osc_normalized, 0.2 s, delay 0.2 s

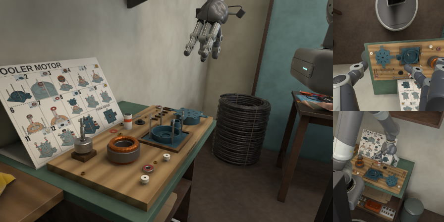R 412 -183 318, 0 -1 -100, 23 97 -1, 94, tips 0 -66 176, 30 121 160, 0 52 178, -30 121 160. Camera 305 635 379, 28 -90 -34, -95 -32 6

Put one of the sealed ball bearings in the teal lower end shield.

[0.052, 0.231, -0.136, 0.004, 0.004, -0.100, 0.19, 0.000, 0.031, 0.001, 0.000, 0.000, 0.000, 0.000, -0.051, -0.043, 0.000, 0.000, 0.000]
